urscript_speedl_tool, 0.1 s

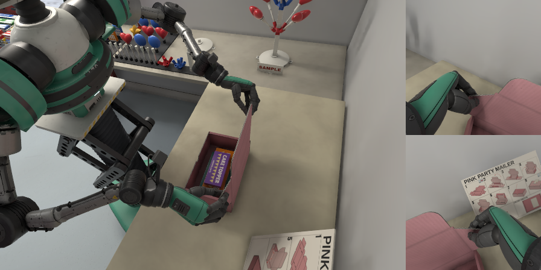R -16 584 248, 67 58 47, 58 -1 -82, 0, tips 15 41 124, 21 52 125, 4 55 125, -13 60 122, -27 51 109. L 88 584 530, 20 57 -79, -97 1 -25, 0, tips 14 -37 124, 17 -49 125, 4 -52 125, -13 -54 123, -28 -49 109. Base. Camera 773, -9 79 61, 99 11 0

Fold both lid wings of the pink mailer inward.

speedl(in_tool([-0.006, -0.030, -0.006, -0.47, -0.03, 0.32]), a=5) # right
rq_move(255) # right
set_thumb([0.000, 0.000, 0.000]) # right
set_index([0.000, 0.000, 0.000]) # right
set_middle([0.000, 0.000, 0.000]) # right
set_ring([0.000, 0.000, 0.000]) # right
set_little([0.000, 0.000, 0.000]) # right
speedl(in_tool([-0.004, 0.027, -0.005, 0.51, -0.03, -0.31]), a=5) # left
rq_move(255) # left
set_thumb([0.000, 0.000, 0.000]) # left
set_index([0.000, 0.000, 0.000]) # left
set_middle([0.000, 0.000, 0.000]) # left
set_ring([0.000, 0.000, 0.000]) # left
set_little([0.000, 0.000, 0.000]) # left
set_base([0.000, 0.000, 0.00])
